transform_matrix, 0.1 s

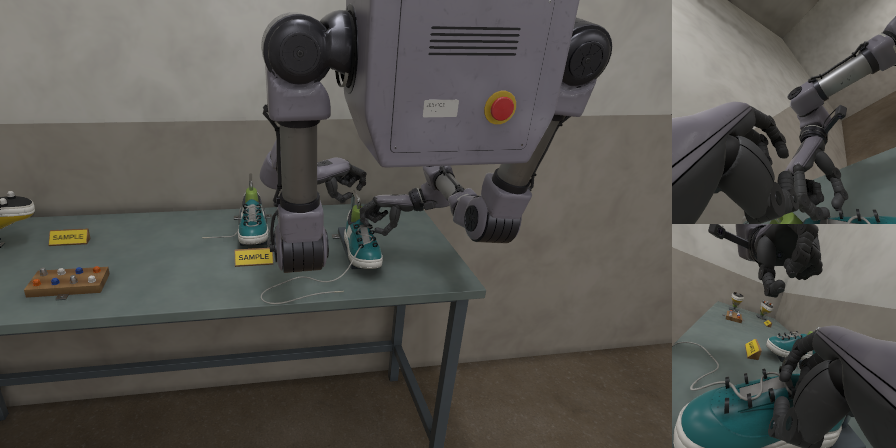R 441 -13 898, -10 54 -84, 45 78 44, 8, tips 16 30 109, 22 62 109, 5 43 74, -11 40 66, -27 38 59. L 424 36 1014, 16 -62 -77, -23 73 -64, 6, tips 16 -32 108, 22 -62 110, 5 -44 74, -11 -40 66, -27 -37 60. Base. Camera -737 297 1496, 89 -16 -43, -17 -99 3
right matrix: -0.889 0.447 -0.095 0.441 0.333 0.776 0.536 -0.013 0.313 0.445 -0.839 0.898; gripper: 0.008; thumb: 0.016 0.030 0.109; index: 0.022 0.062 0.109; middle: 0.005 0.043 0.074; ring: -0.011 0.040 0.066; little: -0.027 0.038 0.059
left matrix: -0.960 -0.228 0.160 0.424 -0.278 0.734 -0.619 0.036 0.024 -0.639 -0.769 1.014; gripper: 0.006; thumb: 0.016 -0.032 0.108; index: 0.022 -0.062 0.110; middle: 0.005 -0.044 0.074; ring: -0.011 -0.040 0.066; little: -0.027 -0.037 0.060
base: 0.000 0.000 0.000

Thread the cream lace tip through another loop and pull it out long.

right matrix: -0.889 0.447 -0.095 0.442 0.333 0.776 0.536 -0.016 0.313 0.445 -0.839 0.903; index: 0.022 0.063 0.110; middle: 0.005 0.044 0.074; ring: -0.012 0.040 0.066
left thumb: 0.015 -0.031 0.109; index: 0.022 -0.062 0.109; ring: -0.011 -0.040 0.065; little: -0.027 -0.037 0.059
